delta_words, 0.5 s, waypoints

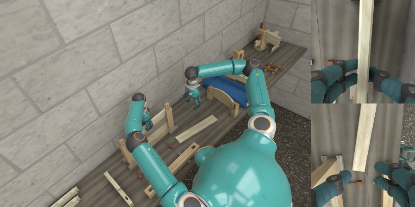R 79 947 870, -1 100 0, 69 0 -73, 32, tips 0 -25 146, 12 24 147, -12 23 147. L -203 1023 799, 0 100 -1, -67 0 74, 7, tips 0 12 145, 12 -12 146, -12 -12 146. Base. Camera 1219, -10 72 69, 99 14 0

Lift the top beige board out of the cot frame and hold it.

R right 0t500500500i500500500m500500500 L right 2 up 76 near 1 close 7t500485493i500511496m500513495
